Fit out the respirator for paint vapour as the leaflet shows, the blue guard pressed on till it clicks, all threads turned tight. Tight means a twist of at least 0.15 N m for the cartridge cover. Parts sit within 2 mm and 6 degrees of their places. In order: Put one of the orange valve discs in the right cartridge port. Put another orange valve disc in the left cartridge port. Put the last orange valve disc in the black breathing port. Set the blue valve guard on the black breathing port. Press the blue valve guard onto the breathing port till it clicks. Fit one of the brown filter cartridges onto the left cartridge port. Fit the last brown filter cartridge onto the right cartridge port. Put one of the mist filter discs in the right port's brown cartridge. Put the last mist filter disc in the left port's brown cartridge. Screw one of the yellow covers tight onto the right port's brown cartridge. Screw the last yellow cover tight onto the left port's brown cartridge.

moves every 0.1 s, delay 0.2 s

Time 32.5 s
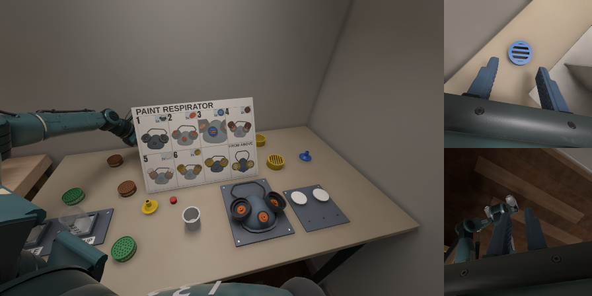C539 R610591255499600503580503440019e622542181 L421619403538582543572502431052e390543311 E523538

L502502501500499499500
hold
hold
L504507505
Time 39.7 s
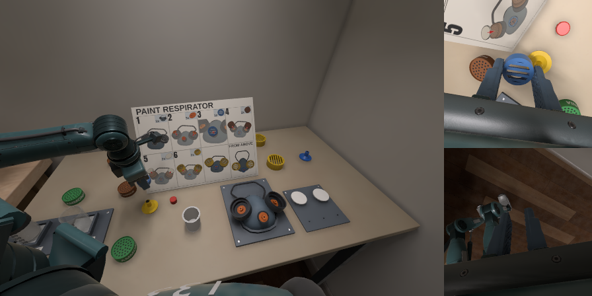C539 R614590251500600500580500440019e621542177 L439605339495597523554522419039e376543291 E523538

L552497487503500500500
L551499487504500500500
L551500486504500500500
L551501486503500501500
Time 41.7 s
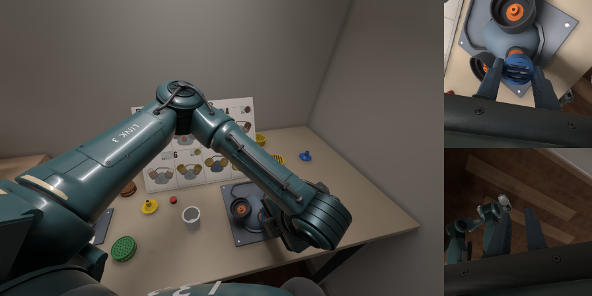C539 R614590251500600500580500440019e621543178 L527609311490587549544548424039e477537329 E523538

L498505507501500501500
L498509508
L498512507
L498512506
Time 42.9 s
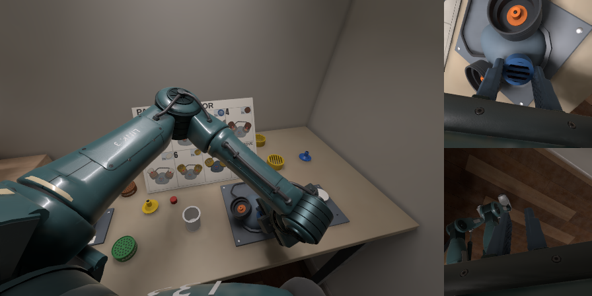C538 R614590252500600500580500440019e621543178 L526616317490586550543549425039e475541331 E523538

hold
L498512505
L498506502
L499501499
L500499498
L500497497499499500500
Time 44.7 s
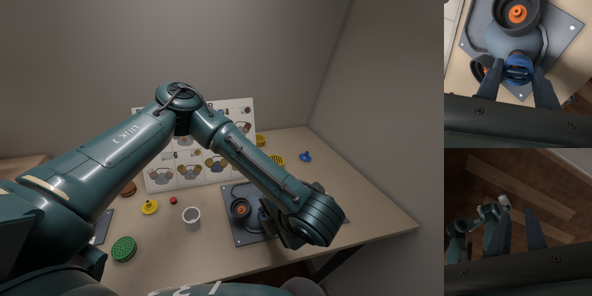C539 R614590251500600500580500440019e621543177 L526611313489586549544549424039e476538329 E523538

L499509506
L499509505
L499509505
L498510506
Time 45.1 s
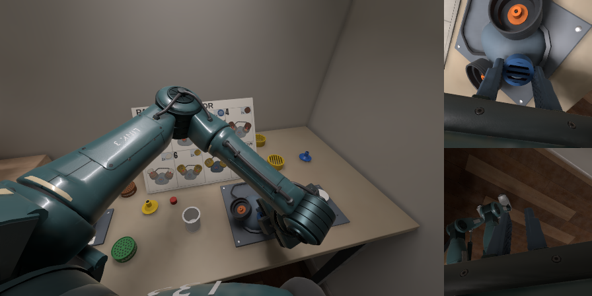C539 R614590251500600500580500440019e621543177 L526615316489586549544549424039e475540330 E523538

L498515508
hold
L497515507
L497513506499500500500
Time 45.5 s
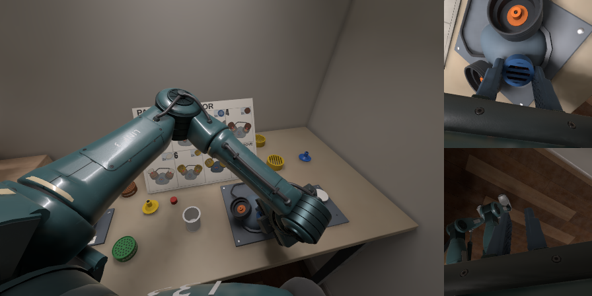C538 R614590252500600500580500440019e621543178 L526617318490586550544549425039e475542331 E523538

hold
hold
L498507502
L499502499
L499499498
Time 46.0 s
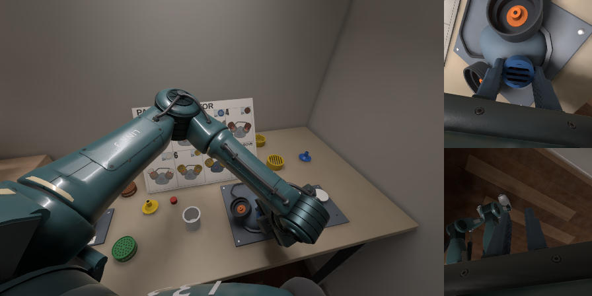C538 R614590252500600500580500440019e621543178 L526617318490586550544549425039e474542331 E523538

L499498497
L500498498
hold
hold
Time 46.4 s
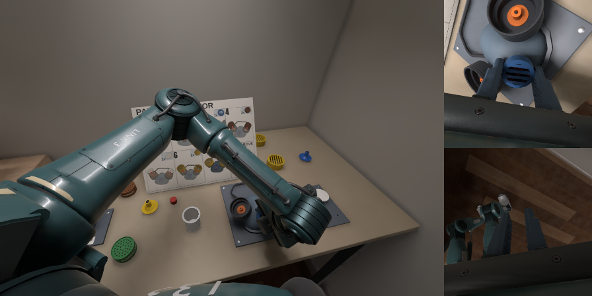C539 R614590251500600500580500440019e621543177 L525616316490586549544549424039e474541330 E523538

hold
L501492495
L502486492
L501489494
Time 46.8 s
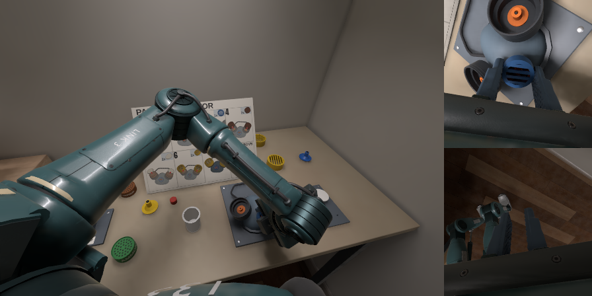C539 R614590251500600500580500440019e621543177 L526615315490586549544548424039e475541330 E523538

hold
L500500500
hold
hold
L500504503
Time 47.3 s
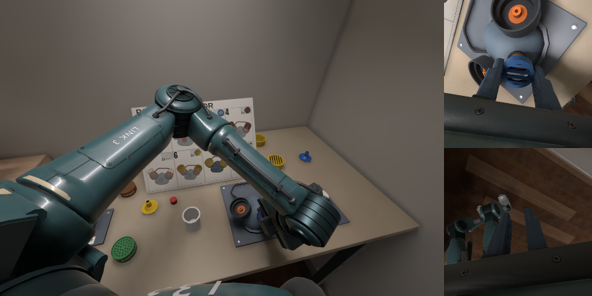C539 R614590251500600500580500440019e621543177 L526612314490586549544549424039e475540330 E523538

L499508505
L499509506
L499509505
L499506503
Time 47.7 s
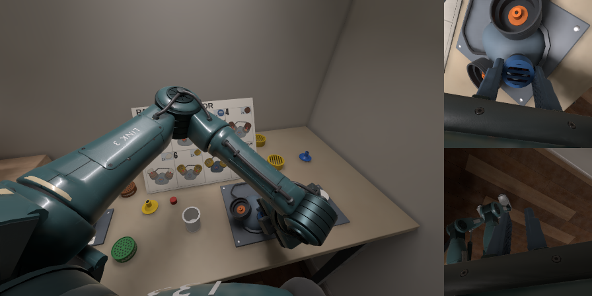C539 R614590251500600500580500440019e621543177 L526614315490586549544549424039e475540330 E523538

L500504502500500500511
L500502501
hold
hold
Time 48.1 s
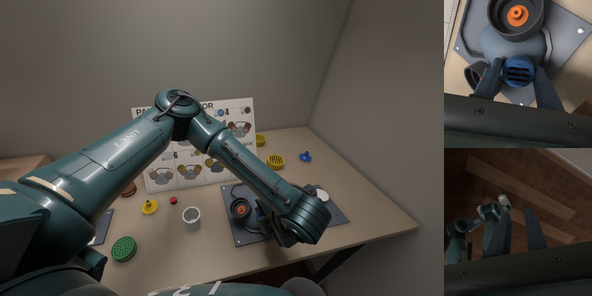C539 R614590251500600500580500440019e621543177 L526617317489586549544549424047e474542330 E523538

L500498499
L501490494e504491498
Re501499500 L502482490
L502485492
hold
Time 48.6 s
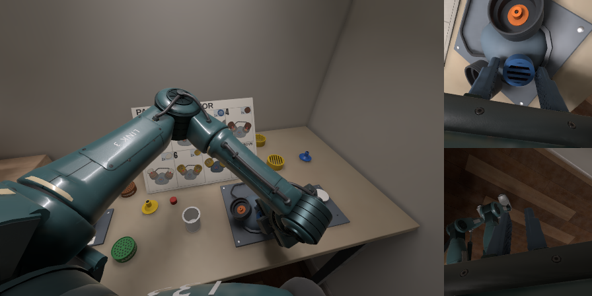C539 R614590251500600500580500440019e621543177 L526615316490586549544548424050e475540330 E523538

hold
L500501500499500500468
hold
L500500500500500500500
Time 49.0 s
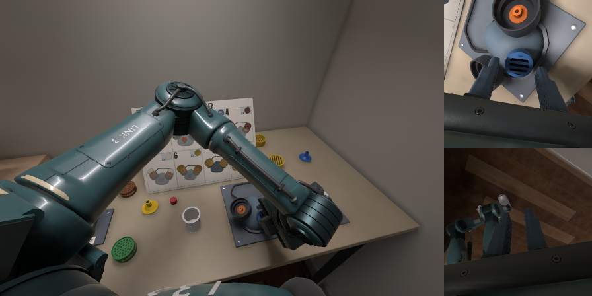C539 R614591251500600500580500440019e621543177 L526611314490586549544549424050e476538329 E523538

hold
hold
hold
hold
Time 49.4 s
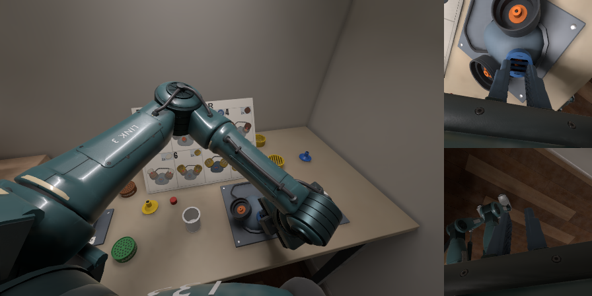C539 R614590251500600500580500440019e621543177 L526612314490587549544548424018e475538329 E523538

L500503501
L499506503
L499509505
L499510506
L498511506
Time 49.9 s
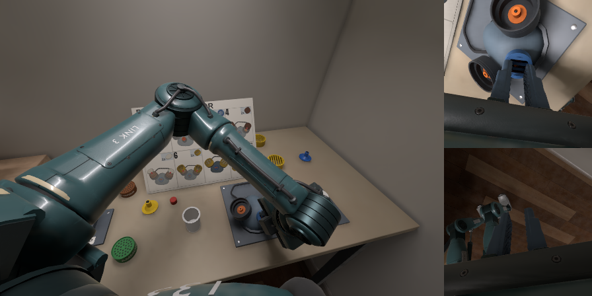C539 R614590251500600500580500440019e621543177 L526613314490587549544548424018e475539330 E523538

L498515508
L498515508
hold
hold
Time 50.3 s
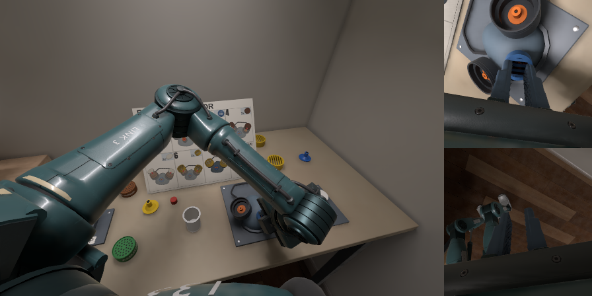C538 R614591252500600500580500440019e621543178 L526614316490586550544549424018e475540331 E523538

L499504501
L501495496499500500532
L501493495
hold
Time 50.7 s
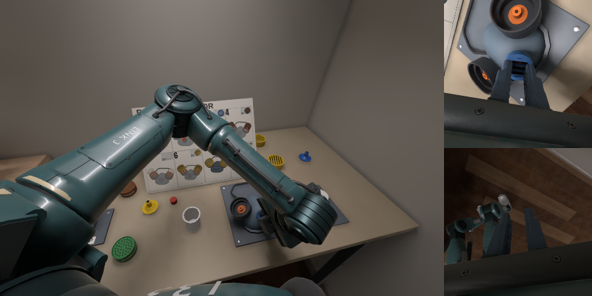C539 R614591251500600500580500440019e621542177 L526613315489586549544548424018e475540330 E523538

hold
L500500500
hold
L500501500
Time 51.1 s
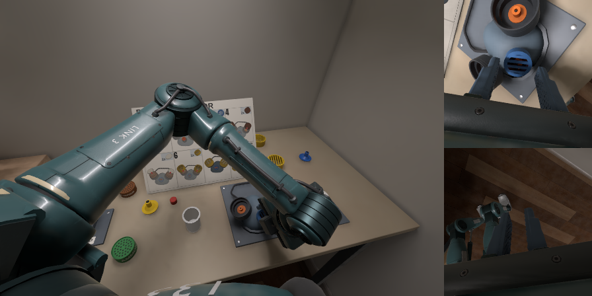C539 R614590251500600500580500440019e621543177 L526612314490587549544548424050e475539330 E523538

L499506503
L499511507
L499510506
L499506503
hold
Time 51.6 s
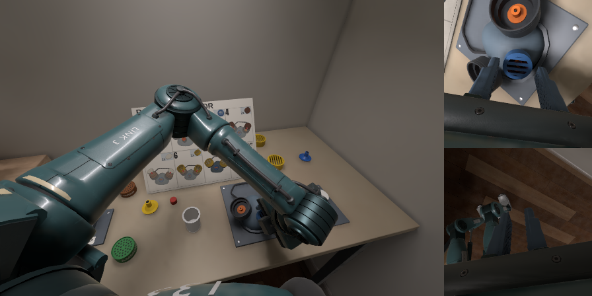C539 R614590251500600500580500440019e621543177 L526614315490587549544548424050e475540330 E523538

hold
L500500500500500500460
L500500500500500500460
L500500500500500500460
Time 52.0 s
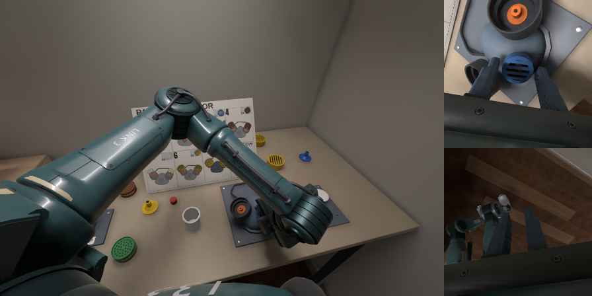C539 R614590251500600500580500440019e621543177 L526616316490587549544548424050e474541330 E523538

L500500500500500500461
hold
L501499499
L501497498
hold
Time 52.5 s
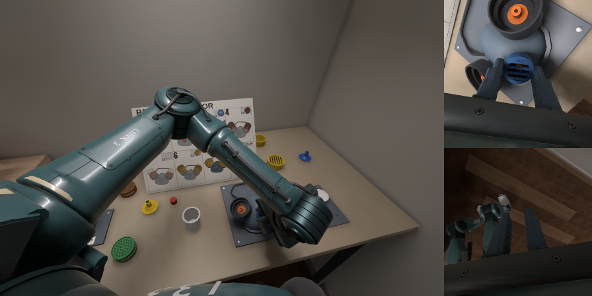C539 R614590251500600500580500440019e621543177 L526616316490587549544548424038e474541330 E523538

hold
hold
L499501501
L499503502500500500512
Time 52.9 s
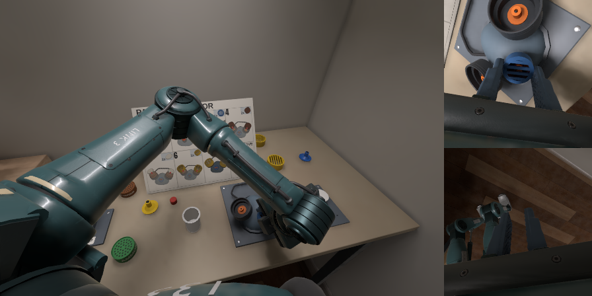C539 R614590251500600500580500440019e621543177 L526615315490587549544548424038e475541330 E523538

hold
hold
hold
hold
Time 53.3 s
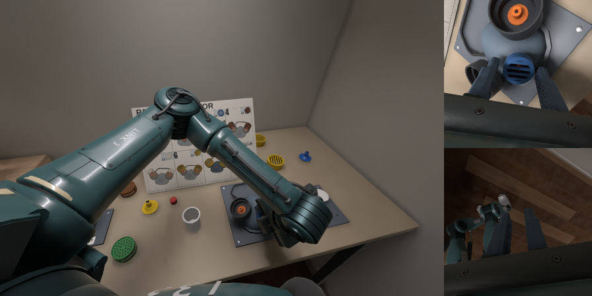C539 R614590251500600500580500440019e621543177 L526616316490587549544548424050e474541330 E523538

hold
L501490494
L500481490
L488480495499497498500
L473484505497494496503
L459486513496492495500e451488512
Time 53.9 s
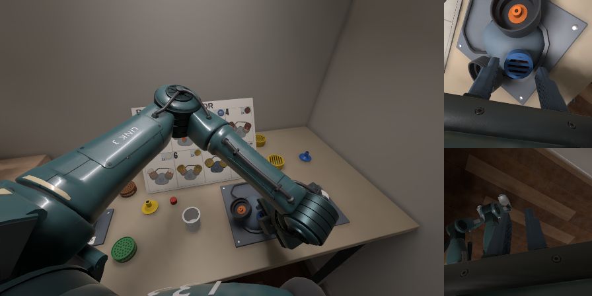C539 R614591251500600500580500440019e621543177 L526612314490587549544548424050e475539330 E523538

L452487516496492495504
L450489516495491495500
L449490517495491495500
L448492517495491496500
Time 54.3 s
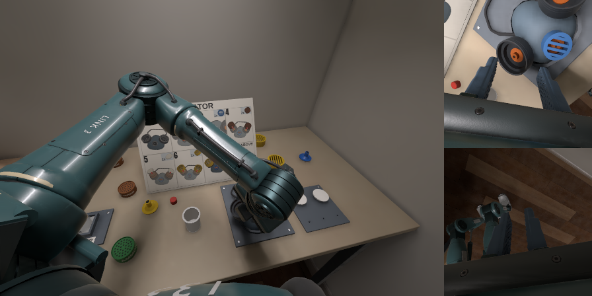C539 R614590251500600500580500440019e621543177 L508605319492590542556540427055e448534335 E523538

L447494517495492496504e426497483
L448495517495493496500
L448496517496493497500
L447498518496493498500
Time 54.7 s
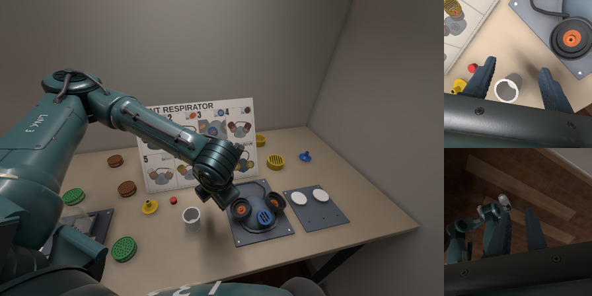C539 R614590251500600500580500440019e621543177 L488601325493593535566531432059e423533331 E523538

L447500518495493498504
L448501518495494498500
L448502519496495498500
L448503520496495498500
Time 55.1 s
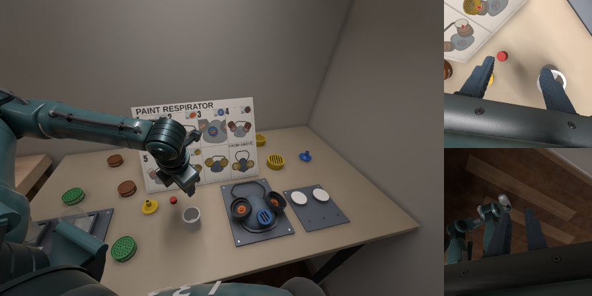C539 R614590251500600500580500440019e621543177 L466600332494596528574523437063e394536315 E523538

L449504521496496499503
L450506522496497499500
L450507523496497499500
L451508524496497499500
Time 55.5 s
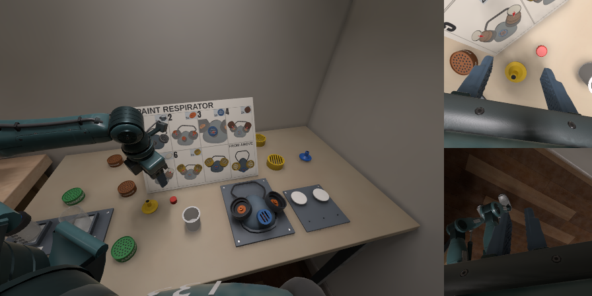C539 R614590251500600500580500440019e621543177 L444601341496598521579516441066e379542296 E523538

L452509526496498499500
L454509527496499499500
L454510528496499499503
L455511530496499500500
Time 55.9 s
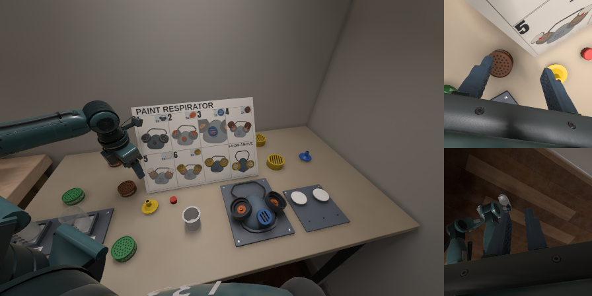C539 R614590251500600500580500440019e621543177 L422605351497599514581510443066e374544287 E523538

L457511532496500500500
L459512533496500500500
L461513534496500499500
Re501500500 L464514537497500499500e521494536
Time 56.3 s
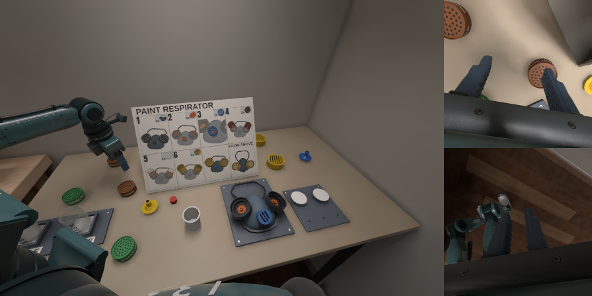C539 R614590251500600500580500440019e621543177 L403609364499600508582505443069e376543291 E523538

L468514538497500500500e528495541
L477511534498500500500e530500540
L486510525498501500500e529505533
L494505515
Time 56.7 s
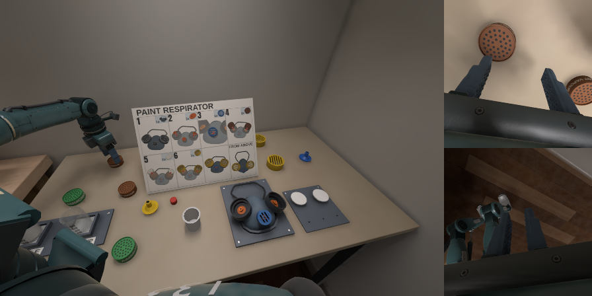C539 R614591251500600500580500440019e621544177 L386616381500600501582500443069e388543309 E523538

L498502506500500501500
hold
hold
L500508498
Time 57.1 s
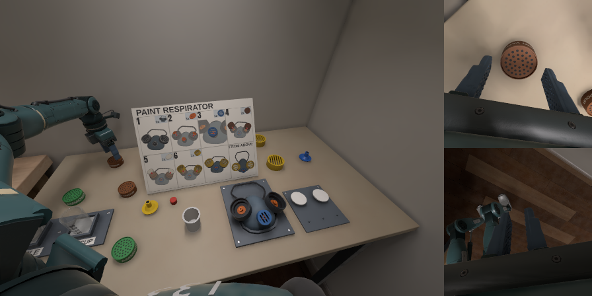C539 R614591251500600500580500440019e621543177 L383618386501600500582500443069e393544314 E523538

L500515497500500500493
L500517497
L501514499
L501510500
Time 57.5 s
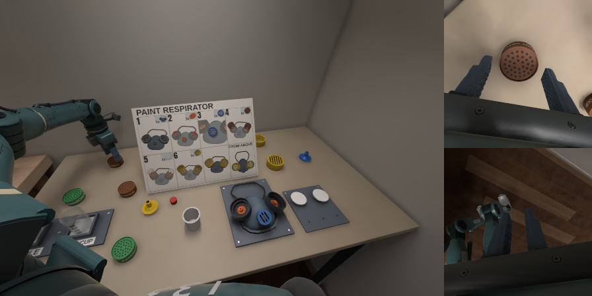C539 R614591251500600500580500440019e621543178 L383622385500600500582500443069e393545314 E523538

L500506500
hold
hold
L501500501500500500460
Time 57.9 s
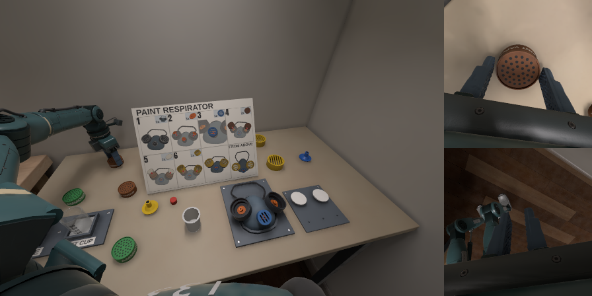C539 R614591251500600500580500440019e621543177 L383626385500600500582500443062e394547315 E523538

L500500501500500500460
L500500500500500500460
L500500499500500500490
L500500500500500500490
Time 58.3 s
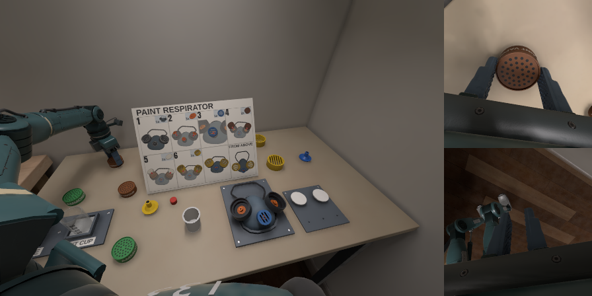C539 R614591251500600500580500440019e621543177 L383626385500600500582500443056e394547315 E523538

L500500500500500500490
hold
hold
hold
hold
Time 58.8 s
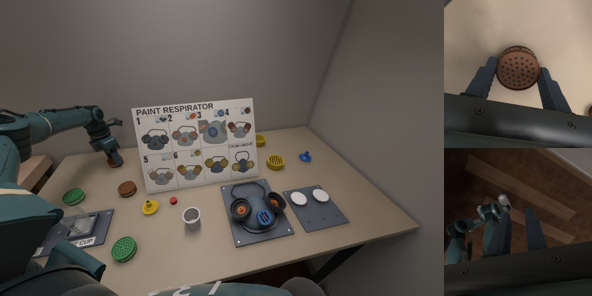C539 R614591251500600500580500440019e621543177 L383626385500600500582500443055e394547315 E523538

hold
L500490500
L500481498
L504482486500500499500
L509488472500500498500
L514490461501500497500
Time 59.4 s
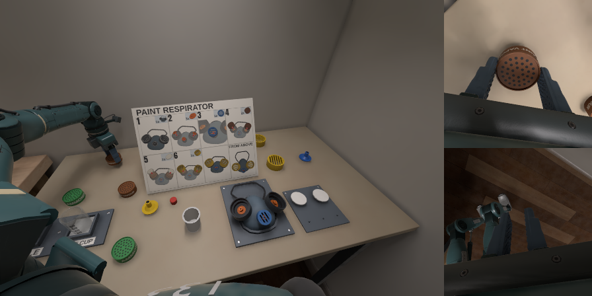C539 R614591251500600500580500440019e621543177 L383621384500600500582500443055e393545314 E523538

L519489455501500496500
L524488454500500496500
L529488456500500496500
L532489458500500496500
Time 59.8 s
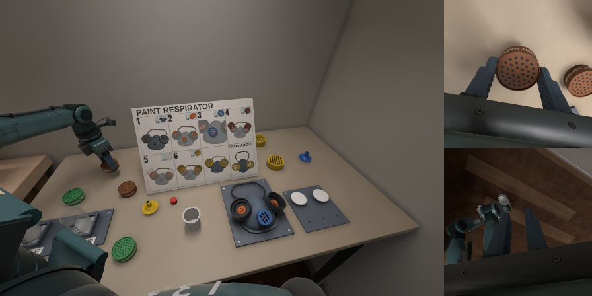C539 R614591251500600500580500440019e621543178 L392616365505600502582497443055e377543292 E523538

L535490460500500495500e490508468
L538490463500500495500
L541491466500501496500
L543492469500501496500
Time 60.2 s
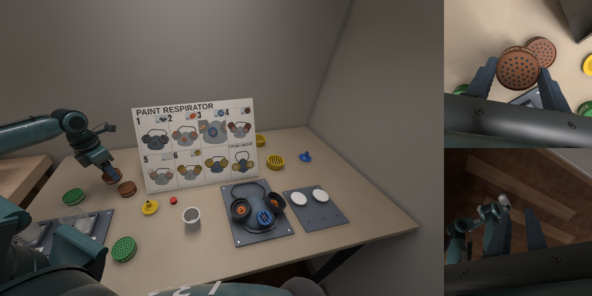C539 R614591251500600500580500440019e621543178 L404612350510599503582493443055e372545281 E523538

L546492471500500496500
L547492474500500495500
L549493477500500495500
L550494480500500496500e504500515
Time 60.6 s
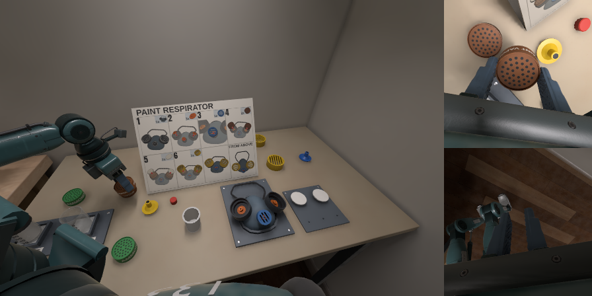C539 R614591251500600500580500440019e621543178 L423608337516599504581489443055e371546274 E523538

L551494483501500496500
L552494485501501496500
L552495486500501496500
L553496488500500495500
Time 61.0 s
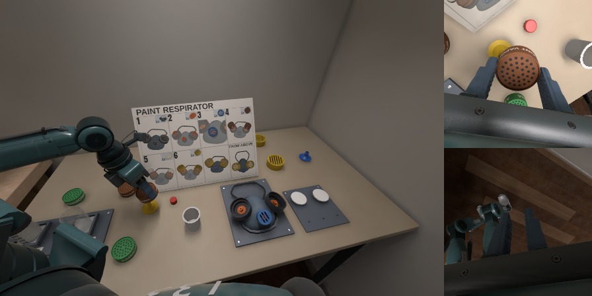C539 R614591251500600500580500440019e621543178 L445605329521598505581485443055e372545280 E523538

L553497490501500495500
L553497492501500496500e528490545
L554498494501500496500e535488548
L554499496501500495500e540489545
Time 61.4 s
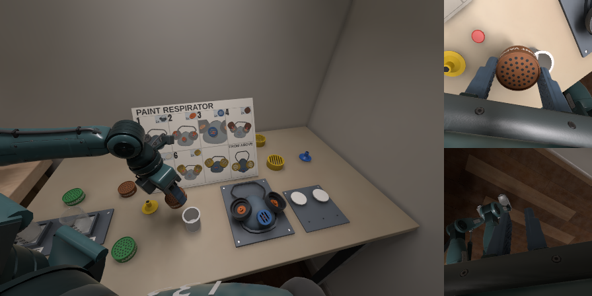C539 R614590251500600500580500440019e621543178 L467604324527596506579481442055e379542297 E523538

L554500498501500495500
L554502499501500496500
L552504500500500496500
L542505501500500496500
